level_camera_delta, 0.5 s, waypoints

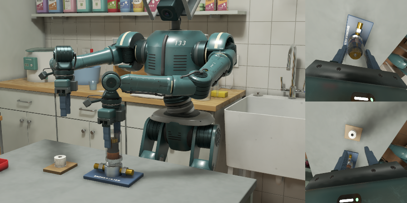R -317 320 1387, 0 100 -7, 1 7 100, 50. L -138 398 1277, 0 100 0, 39 0 92, 56. Base. Camera 528, 0 20 98, 100 0 0

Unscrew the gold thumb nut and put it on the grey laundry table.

R500500500 L507417497500500499490 B500500500
